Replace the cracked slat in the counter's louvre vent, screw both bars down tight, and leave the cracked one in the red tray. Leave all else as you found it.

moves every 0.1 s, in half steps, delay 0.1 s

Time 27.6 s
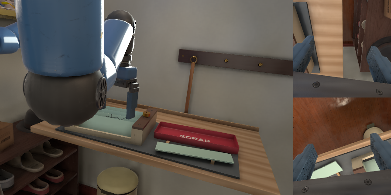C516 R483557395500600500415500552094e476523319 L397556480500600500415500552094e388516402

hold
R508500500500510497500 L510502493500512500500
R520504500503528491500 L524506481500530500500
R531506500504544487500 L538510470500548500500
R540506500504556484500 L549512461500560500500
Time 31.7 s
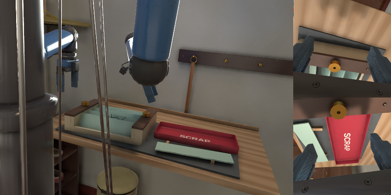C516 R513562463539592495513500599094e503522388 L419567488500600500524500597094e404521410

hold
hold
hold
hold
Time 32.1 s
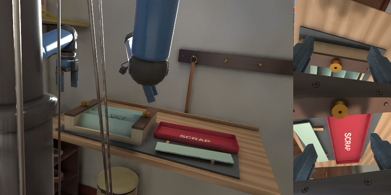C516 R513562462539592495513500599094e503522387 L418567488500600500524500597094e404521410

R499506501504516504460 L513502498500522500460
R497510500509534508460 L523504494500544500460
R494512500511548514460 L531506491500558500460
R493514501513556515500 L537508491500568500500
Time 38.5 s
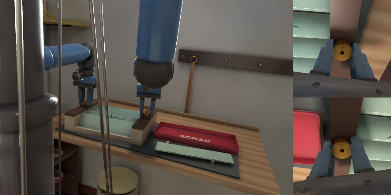C516 R507582464500600500401500488031e506522384 L440582482500600500404500528031e408521409

R499496501501392499500 L499500499501392499500
R499496501501392499500 L499500499500392500500
R499496501501392499500 L500500497499392499500
R499496501501390499500 L501500499499392499500
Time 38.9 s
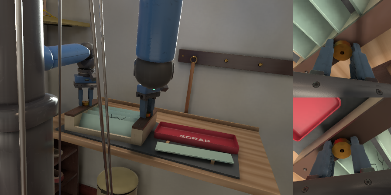C516 R507582464500600500449500414031e506522384 L440582482500600500420500440031e408521409

R499496501501390499500 L501500499499392499500
R499496501501392499500 L501500499501390499500
R499496501501392499500 L501500499501392499500
R499496501501392499500 L501500499501392499500
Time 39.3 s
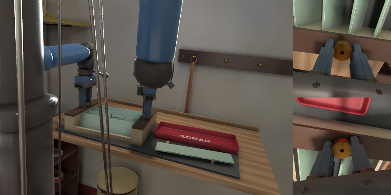C516 R507582464500600500529500404031e506522384 L440582482500600500490500400031e408521409

R499496501500392500500 L500500500501392499500
R499496501500392500500 L500500500501392499500
R499496501500400500510 L500500500501400499510
R499496501500438500507 L501500501500438500507
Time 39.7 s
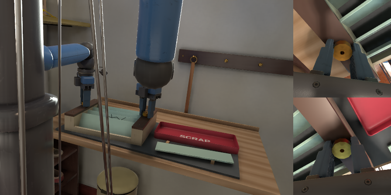C516 R507582464500600500590500456031e506522384 L440582482500600500566500425031e408521409

R499496501500478500500 L501500501500478500500
hold
hold
R499500499500500500500
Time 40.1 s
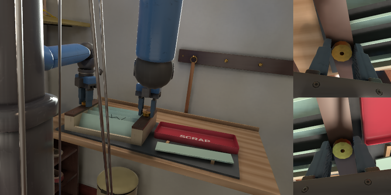C516 R507581464500600500596500473041e506522384 L440582482500600500578500438038e408521409

R501500499500508500500 L499498499500508500500
R501500499500546500500 L500498500500546500500
R501500499500586500500 L500500500500586500500
R500500500500604500500 L500500500500604500500
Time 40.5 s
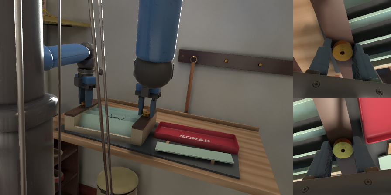C516 R507581464500600500587500451038e506522384 L440582482500600500561500421038e408521409

R500500500500608500500 L500500500500608500500
R499500499500608500500 L500498500500608500500
R499500499500608500500 L500498500500608500500
R500498500500608500500 L500500500500608500500
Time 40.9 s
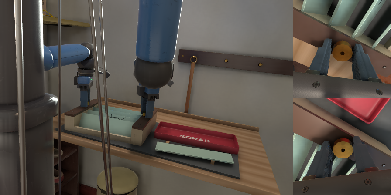C516 R507581464500600500524500403038e506522384 L440581482500600500484500401038e408521409

R500498500500608500500 L500500500500608500500
R500500500500608500500 L500500500500608500500
R500500500500608500500 L500498500500608500500
R500500500500608500500 L499500499500608500500
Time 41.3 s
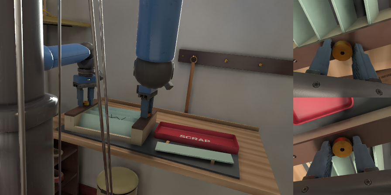C516 R507581464500600500445500416038e506522384 L440582482500600500417500444038e408521409

R500500500500608500500 L499500499500608500500
R500500500501608501500 L501500499500608500500
R500498500501608501500 L501498499500608500500
R501498499500608500500 L500498500500608500500
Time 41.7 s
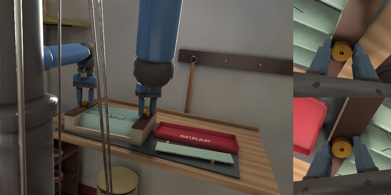C516 R507581464500600500401500483038e506522384 L440582482500600500403500523038e408521409

R501500499500608500500 L500500500500608500500
R499500499500608500500 L500500500500608500500
R499500499500608500500 L500500500500608500500
R500500500500608500500 L500500500500608500500
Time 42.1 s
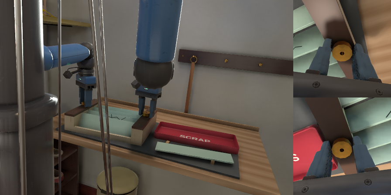C516 R507581464500600500421500561038e506522384 L440582482500600500451500587038e408521409

R500500500500608500500 L500500500501608501500
R500498500500608500500 L500498500503608500500
R500498500501608501500 L500498500500608500500
R500498500501608501500 L499500499500608500500
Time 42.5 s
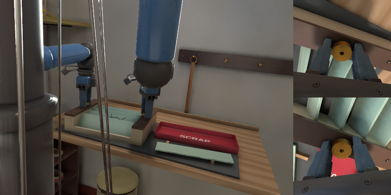C516 R507581464500600500491500600038e506522384 L440581482500600500530499595038e408521409

R500500500500608500500 L500500500500608500500
R500500500500608500500 L500500500500608500500
R500500500500608500500 L500500500500608500500
R500500500500608500500 L500500500500608500500
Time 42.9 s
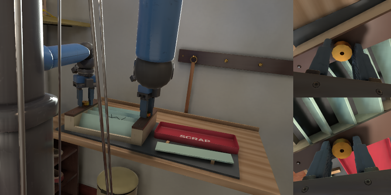C516 R507581464500600500567500574038e506522384 L440582482500600500591500542038e408521409

R500500500500600500500 L500498500500600500500
R499498499500562500500 L500498500500562500500
R500498500500522500500 L500498500501522499500
R500500500
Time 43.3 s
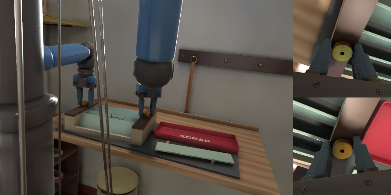C516 R507581464500600500596500526038e506522384 L440582482500600499599500487038e408521409

R500500500500500500462 L499500499500500500462
hold
hold
hold
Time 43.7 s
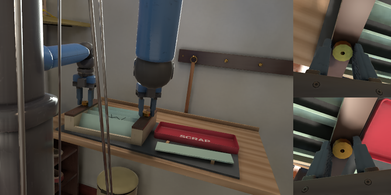C516 R507581464500600500597500524034e506522384 L440582482501600500599499485038e408521409

hold
L500500500
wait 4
R499500499
hold
hold
R499500499500454500500 L500500500500454500500
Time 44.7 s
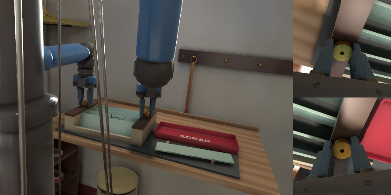C516 R507581464500600500597500525031e506522384 L440582482501600500599499485031e408521409

R499500499500408500500 L500500500500408500500
R499500499500394500500 L500500500500392500500
R499500499500392500500 L500500500500392500500
R499500499500392500500 L500500500500392500500
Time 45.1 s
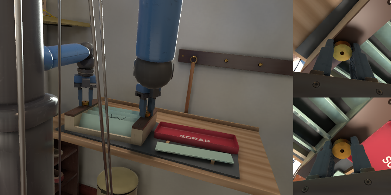C516 R507581464500600500563500578031e506522384 L440582482501600500588499548031e408521409

R500500500500392500500 L500500500500392500500
R500500500500392500500 L500500500500392500500
R500500500500392500500 L500500500499392499500
R500500500500392500500 L500500500499392499500
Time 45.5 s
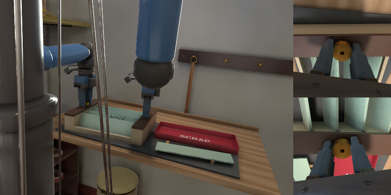C516 R507581464500600500485500599031e506522384 L440581482500600501525499597031e408521409

R500500500500392500500 L500500500499392499500
R500500500500392500500 L500500500499392499500
R500500500500392500500 L500500500499392499500
R499500501500392500500 L500500500499392499500
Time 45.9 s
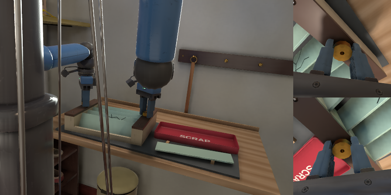C516 R507581464500600500424500565031e506522384 L440581482500600501455500589031e408521408

R499500501500392500500 L500500500499392499500
R499500501500392500500 L500500500499392499500
R499500501500392500500 L500500500499392499500
R499500501501392499500 L500500500499392499500
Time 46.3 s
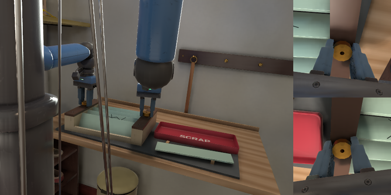C516 R508581464500600500401500488031e506522384 L440581482500600501404500528031e408521409

R499500501501392499500 L500500500499392499500
R497500503500390500500 L500500500500392497500
R497500503501390499500 L500500500500392497500
R496500501501392499500 L500500500500390497500
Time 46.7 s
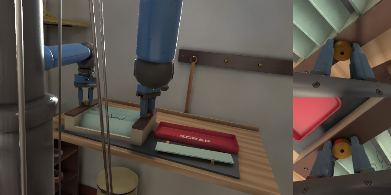C516 R508581464500600500450500413031e507522384 L440581482500600500420500440031e408521409

R496500501500392500500 L500500500500390497500
R497500500500392500500 L500500500501392499500
R497500500500392500500 L500500500501392499500
R497500500500392500500 L500500500501392499500
